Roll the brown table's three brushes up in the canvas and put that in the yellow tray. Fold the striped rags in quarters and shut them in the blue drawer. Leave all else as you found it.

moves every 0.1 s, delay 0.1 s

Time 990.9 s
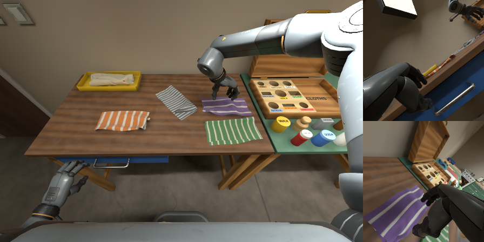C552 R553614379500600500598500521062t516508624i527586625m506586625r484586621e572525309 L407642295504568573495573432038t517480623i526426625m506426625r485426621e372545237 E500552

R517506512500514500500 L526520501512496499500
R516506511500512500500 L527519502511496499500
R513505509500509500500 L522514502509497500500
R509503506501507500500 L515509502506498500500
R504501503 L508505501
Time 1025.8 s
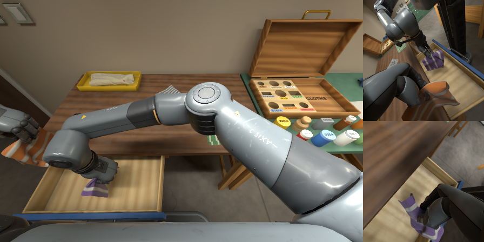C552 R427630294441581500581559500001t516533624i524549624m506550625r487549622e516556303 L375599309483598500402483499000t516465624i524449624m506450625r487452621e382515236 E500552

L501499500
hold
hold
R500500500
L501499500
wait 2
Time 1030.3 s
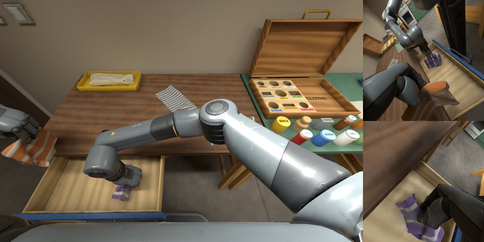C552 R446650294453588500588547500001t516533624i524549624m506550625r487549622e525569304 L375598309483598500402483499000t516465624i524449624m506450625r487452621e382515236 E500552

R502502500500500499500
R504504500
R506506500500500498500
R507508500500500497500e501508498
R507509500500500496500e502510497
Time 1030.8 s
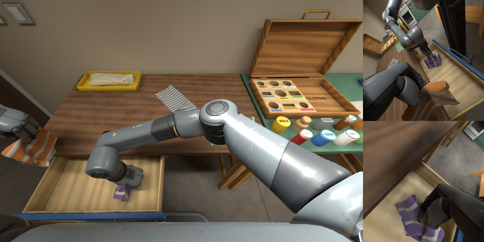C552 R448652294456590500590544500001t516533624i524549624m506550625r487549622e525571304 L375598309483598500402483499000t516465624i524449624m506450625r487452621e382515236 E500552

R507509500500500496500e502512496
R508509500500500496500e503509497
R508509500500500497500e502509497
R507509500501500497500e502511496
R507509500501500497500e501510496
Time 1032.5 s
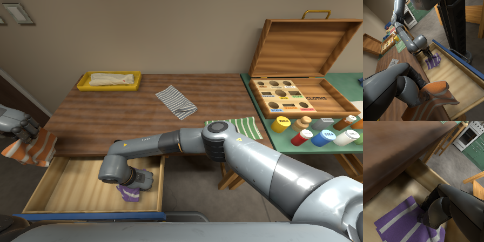C552 R457665294469595500595531500001t516533624i524549625m506551625r487549622e527584299 L375598309483598500402483499000t516465624i524449624m506450625r487452621e382515236 E500552

R496490499
R494486499
R493482499500501499500
R493480499
R493480499500500499500
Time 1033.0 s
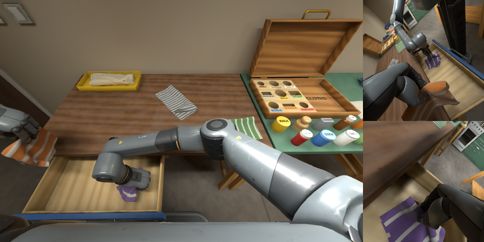C552 R455658293470595500595530500001t516533624i524549625m506551625r487549622e525580300 L375598309483598500402483499000t516465624i524449624m506450625r487452621e382515236 E500552

R493480498
R493480498500500499500
R494480499e491482504
R494480499500500499500e491477505
R494480498e490480503
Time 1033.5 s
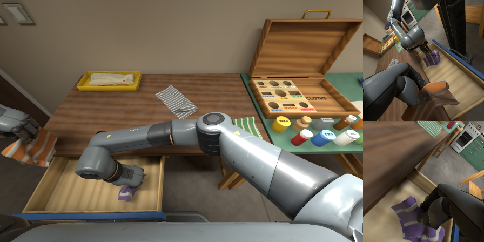C552 R451647293471596500596529500001t516533624i524549625m506551625r487549622e521572301 L375598309483598500402483499000t516465624i524449624m506450625r487452621e382515236 E500552

R494480497500500499500e491480502
R495480497e491478502
R494480498e491479501
R494481498e493479501
R494482498
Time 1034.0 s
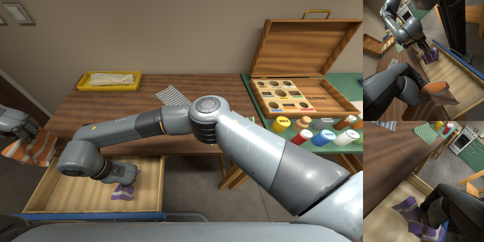C552 R447636292473596500596527500001t516533624i524549625m506551625r487549622e516561302 L375598309483598500402483499000t516465624i524449624m506450625r487452621e382515236 E500552

R495485498
R497489498e498500499
R499494499e501503500
hold
hold
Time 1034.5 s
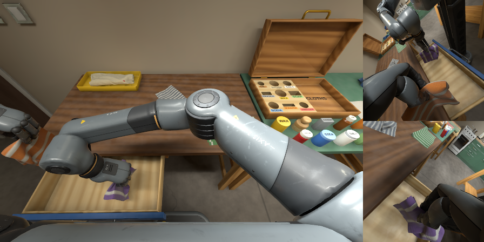C552 R445629291472596500596528500001t516533624i524549625m506551625r487549622e516559302 L375598309483598500402483500000t516465624i524449624m506450625r487452621e382515236 E500552

hold
hold
hold
hold
hold
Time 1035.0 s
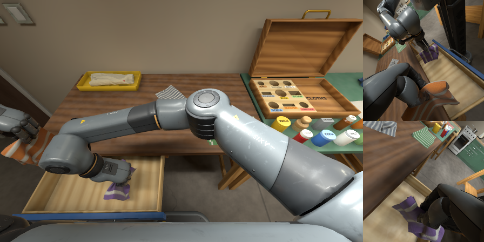C552 R446629291472596500596528500001t516533624i524549625m506551625r487549622e516559302 L375598309483598500402483499000t516465624i524449624m506450625r487452621e382515236 E500552

R500500500500499500500
R500500500500496501500
R499499501499493501500e502492502
R499499502499489502500e501485503
R499499503499486503500e502483504
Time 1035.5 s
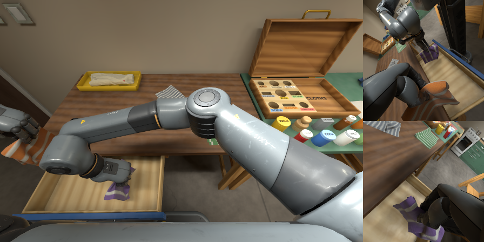C552 R445629291471596497595529507001t516533624i524549625m506551625r487549622e516556303 L375598309483598500402483499000t516465624i524449624m506450625r487452621e382515236 E500552

R499499502499485503500e504484504
R499499503499485503500
R499499502498484503500
R499499502498484503500
R499498503499485503500
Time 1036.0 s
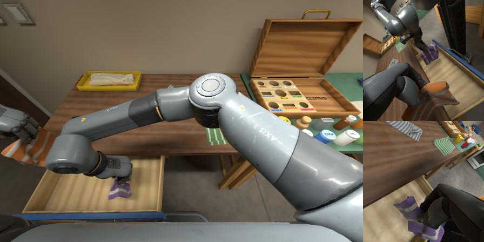C552 R444629292468594485587535533001t516533624i524549625m506551625r487549622e518551305 L375598309483598500402483499000t516465624i524449624m506450625r487452621e382515236 E500552

R499499502499485503500
R498499501498485503500
R498499502498485504500t504533486
R498500502499484504500
R499500502499484503500
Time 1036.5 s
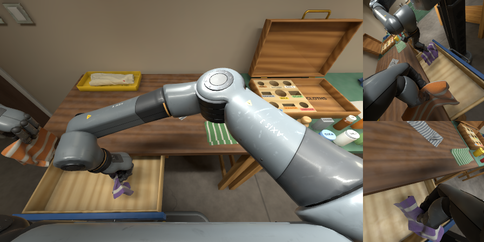C552 R443628293468591474572542556001t516533624i524549625m506551625r487549622e522550307 L375598309483598500402483499000t516465624i524449624m506450625r487452621e382515236 E500552

R499500500499485502500
R498500501499485501500
R497500501499484500500
R498499501499484500500
R498500500500485501500
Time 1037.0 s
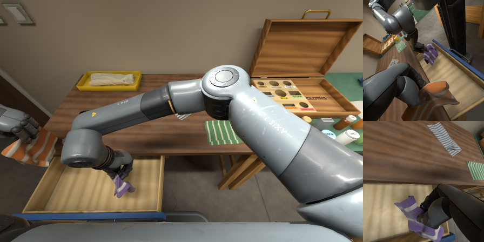C552 R442628293475590463551545574001t516533624i524550625m506551625r487549622e524549308 L375598309483598500402483499000t516465624i524449624m506450625r487452621e382515236 E500552

R498500500500485501500
R498500500499484500500
R498500501499484500500
R497500501500485500500
R497500500500485500500
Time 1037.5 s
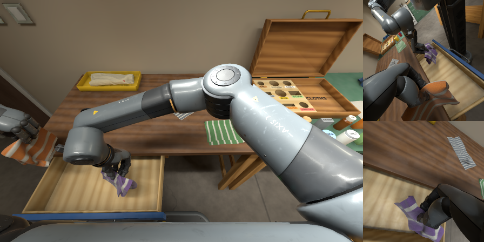C552 R442628293487589456527546585001t516533624i524550625m506551625r487549622e524549308 L375598309483598500402483499000t516465624i524449624m506450625r487452621e382515236 E500552

R497499500499484501500
R497499500499484501500
R498500500500484500500
R497500499500484500500
R496500499501485501500
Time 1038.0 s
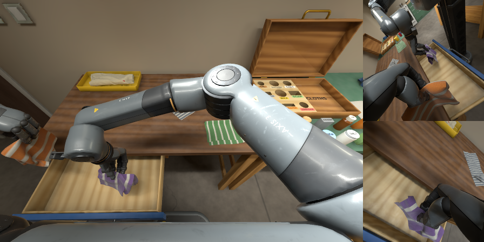C552 R440628293500589453500547589001t516533624i524550625m506551625r487549622e524549308 L375598309483598500402483499000t516465624i524449624m506450625r487452621e382515236 E500552

R495500499502485501500
R495500499502485501500
R495500499502485501500
R495500499502484501500
R494500499502484501500
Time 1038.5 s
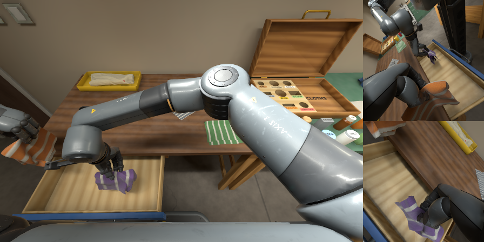C552 R438629292512590458473544586001t516533624i524550625m506551625r487549622e522548307 L375598309483598500402483499000t516465624i524449624m506450625r487452621e382515236 E500552

R494500498502485501500
R494500497502485501500
R494500498502484501500
R493500498502484501500
R493500498502485501500
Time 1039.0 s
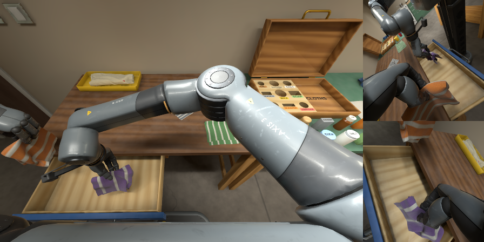C552 R435629292522592467448540576001t516533624i524550625m506551625r487549621e520549306 L375598309483598500402483499000t516465624i524449624m506450625r487452621e382515236 E500552

R494500498502485501500
R494500497502485503500
R494500497502485504500
R494500498502485505500
R494501498502485505500
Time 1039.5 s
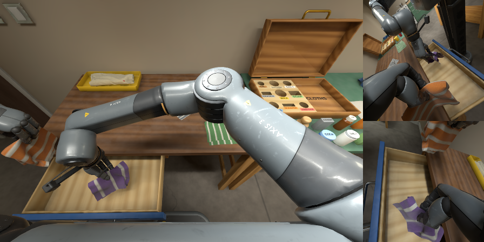C552 R431629291526594478427534559001t516533624i524550625m506551625r487549621e520550306 L375598309483598500402483499000t516465624i524449624m506450625r487452621e382515236 E500552

R494501497502485505500
R494501497502486505500
R494501498502486505500
R494502498502485505500
R493502498502485506500
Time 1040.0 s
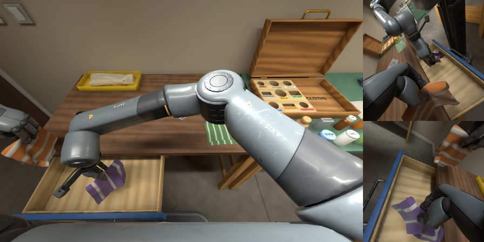C552 R427630290522597489410524537001t516533624i524550625m506551625r487549621e522552307 L375598309483598500402483499000t516465624i524449624m506450625r487452621e382515236 E500552

R493502498502486506500
R494502498502486505500
R494502498502486505500
R494501498502489504500
R496500498502492503500
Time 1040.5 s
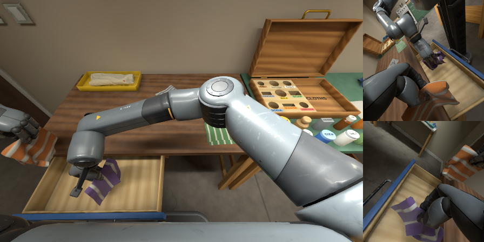C552 R423631290514599497402514512001t516534624i524550625m506551625r487549621e523556307 L375598309483598500402483499000t516465624i524449624m506450625r487452621e382515236 E500552

hold
hold
hold
R500500500
hold
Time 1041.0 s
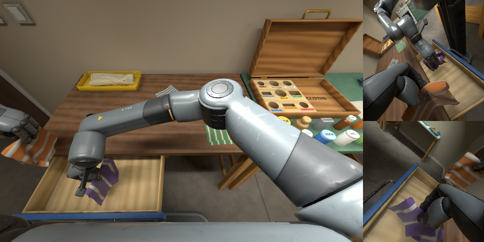C552 R423631289512599499401512507000t516534624i524550625m506551625r487549621e523556307 L375598309483598500402483499000t516465624i524449624m506450625r487452621e382515236 E500552

hold
hold
hold
hold
R500497500
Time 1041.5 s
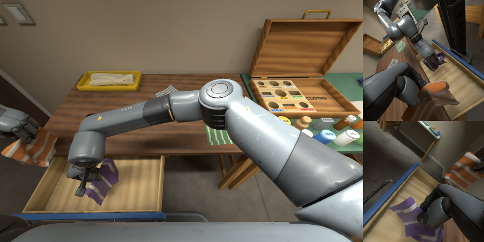C552 R423631289512599499401512507000t516534624i524550625m506551625r487549621e523557307 L375598309483598500402483499000t516465624i524449624m506450625r487452621e382515236 E500552

R501481500500499500500
R501463500e500467503
R501453500e500456502 Le500497501
R500454500e502466501
R500471499
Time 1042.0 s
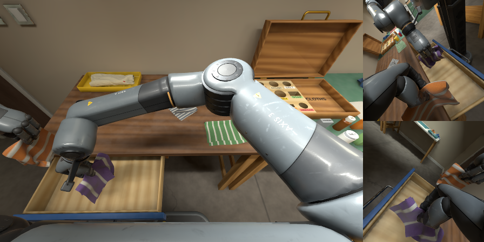C552 R423613289512599500401512507000t516534624i524550625m506551625r487549621e524542308 L375599309483598500402483500000t516465624i524449624m506450625r487452621e382515237 E500552

R500496500
R500540501
R500565500
R500514499
R501456500
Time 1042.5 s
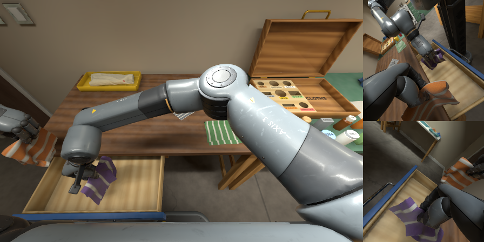C552 R423624289512599499401512507000t516534624i524550625m506551625r487549621e523548307 L375599308483598500402483500000t516465624i524449624m506450625r487452621e382515236 E500552

R501489500500500500500
R501544498
R500511499
R499456502
R500489501
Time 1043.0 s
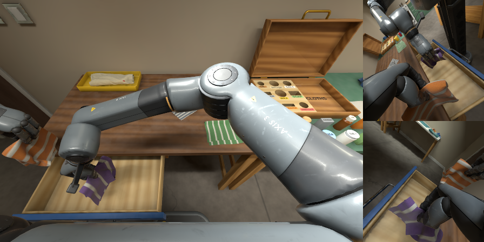C552 R423617289512599499401512507001t516534624i524550625m506551625r487549621e524544307 L375599309483599500402483500000t516465624i524449624m506450625r487452621e383515236 E500552

R502550498e496530497 L502499499
R501551498e494531496
R500520500e497512498 L499500501
hold
hold
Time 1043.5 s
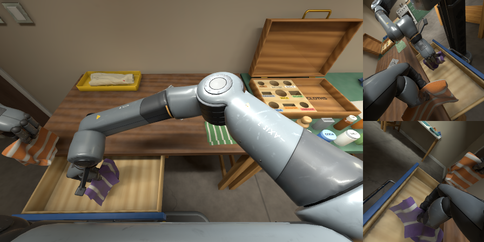C552 R423631289513599499401513507001t516534624i524550625m506551625r487549621e522552306 L375598309483598500402483500000t516465624i524449624m506450625r487452621e382515236 E500552

hold
hold
hold
hold
R500500500
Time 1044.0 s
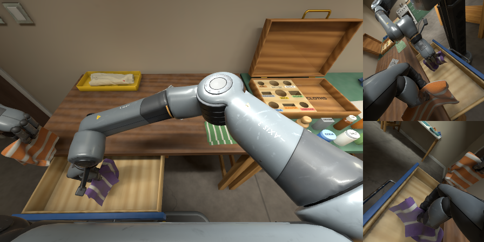C552 R423631289512599499401512507001t516534624i524550625m506551625r487549621e522552306 L375598309483598500402483500000t516465624i524449624m506450625r487452621e382515236 E500552

R500500500
hold
hold
hold
R500500500
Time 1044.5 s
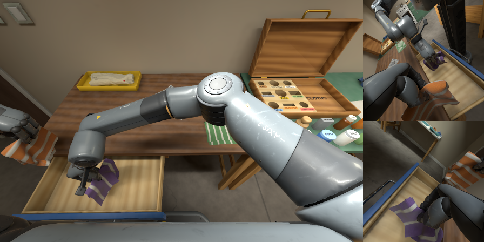C552 R423631289512599499401512507001t516534624i524550625m506551625r487549621e522553306 L375598309483598500402483500000t516465624i524449624m506450625r487452621e382515236 E500552

hold
hold
hold
hold
hold
hold
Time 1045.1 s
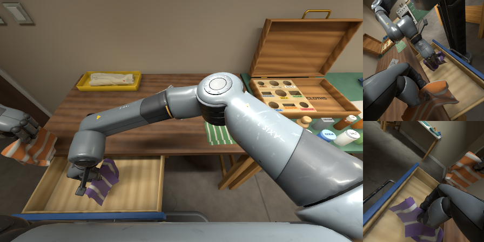C552 R422631289512599499401512507001t516534624i524550625m506551625r487549621e522553306 L375598309483598500402483500000t516465624i524449624m506450625r487452621e382515236 E500552

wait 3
R499502501500500502500
R497504502500500505500
R495506503501500508500
R494508503501500510500
R494509502500500510500
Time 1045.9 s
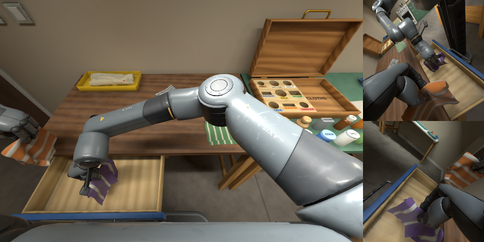C552 R420634291502600500400502507000t516534624i524550625m506551625r487549621e524555307 L375598309483598500402483500000t516465624i524449624m506450625r487452621e382515236 E500552

R494509503500500510500e508517501
R494508503501500510500e512522501
R494508503501500510500e511520500
R494509504501500510500
R494509504500500510500
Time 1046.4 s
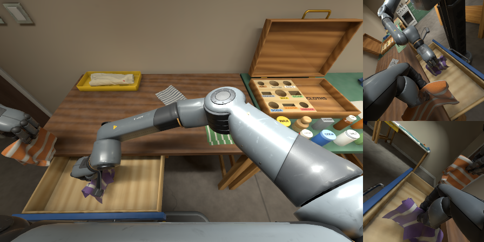C552 R416639292485599501401485507000t516534624i524550625m506551625r487549621e528565307 L375598309483598500402483499000t516465624i524449624m506450625r487452621e382515236 E500552

R495507502500500508500
R497505501501500506500
hold
R500500500
hold
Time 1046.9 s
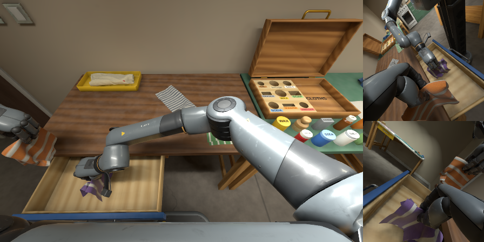C552 R414642293474597502404474507000t516534624i524550625m506551625r487549621e530569307 L375598309483598500402483500000t516465624i524449624m506450625r487452621e382515236 E500552

hold
R500500500
hold
hold
hold
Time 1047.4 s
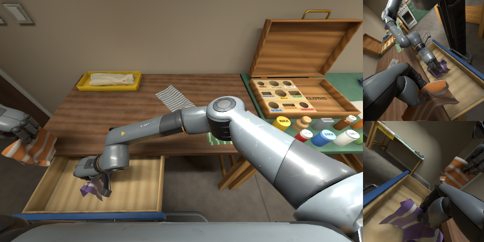C552 R414642293474597502404474507000t516534624i524550625m506551625r487549621e530569307 L375598309483598500402483500000t516465624i524449624m506450625r487452621e382515236 E500552

hold
hold
R501503500500500501500
R501507500
R502510500500500502500
R504511500500500503500
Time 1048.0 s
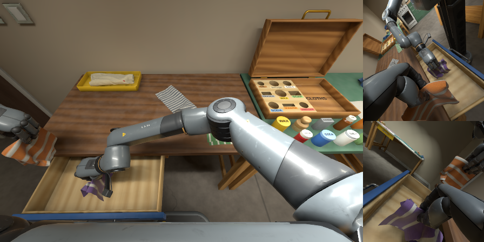C552 R414644293473596502404473507000t516534624i524550625m506551625r487549621e530571306 L375598309483598500402483500000t516465624i524449624m506450625r487452621e382515236 E500552

R506510501
R507507500500500501500e505502501
R510506499500500501500e508499503
R512505500
R513505501500499501500
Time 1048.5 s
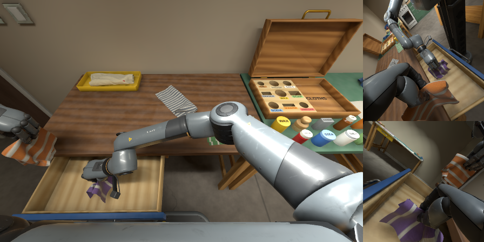C552 R418648293470595502405470507000t516534624i524550625m506551625r487549621e534573307 L375598309483598500402483500000t516465624i524449624m506450625r487452621e382515236 E500552

R514504500
R513504500
R512504500
R512505500
R512505500
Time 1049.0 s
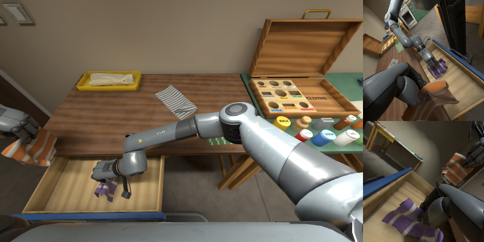C552 R425651293469595502405469506000t516534624i524550625m506551625r487549621e541576308 L375598309483598500402483499000t516465624i524449624m506450625r487452621e382515236 E500552

R512505500500500499500
R512504500
R512504500
R511504500
R509503500500500499500
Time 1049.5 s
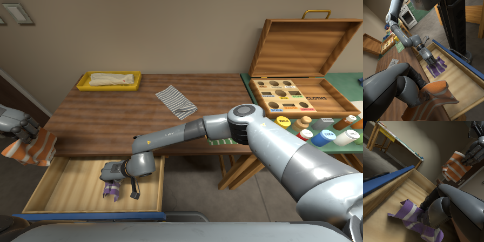C552 R432653293470595502405470506000t516534624i524550625m506551625r487549621e547577308 L375598309483598500402483499000t516465624i524449624m506450625r487452621e382515236 E500552

R506502500
R503501500
R501501500
hold
hold
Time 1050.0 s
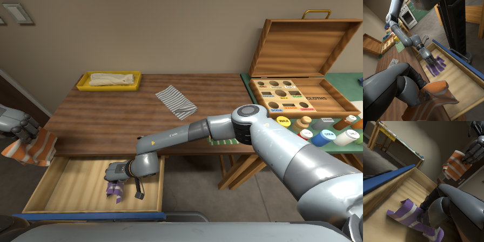C552 R434654293471596502404471506000t516534624i524550625m506551625r487549621e548577308 L375598309483598500402483500000t516465624i524449624m506450625r487452621e382515236 E500552

hold
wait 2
R503501500
R506502500
R509504500
R510505500500500499500
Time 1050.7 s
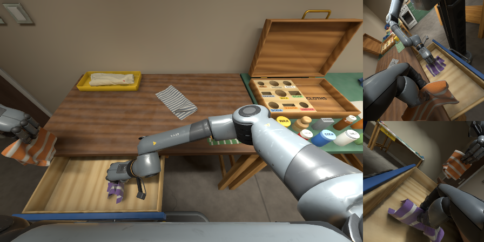C552 R436655293471596502404471506000t516534624i524550625m506551625r487549621e550578308 L375598309483598500402483499000t516465624i524449624m506450625r487452621e382515236 E500552

R511506500
R511506500500500499500
R511506500500500498500
R511506500
R511506500500500499500
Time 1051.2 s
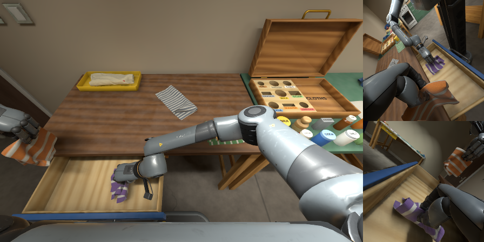C552 R442659293474596502404474507000t516534624i524550625m506551625r487549621e554578308 L375598309483598500402483499000t516465624i524449624m506450625r487452621e382515236 E500552

R511506500500500499500
R510506501500500498500
R510506500
R510507500500500498500
R510507500
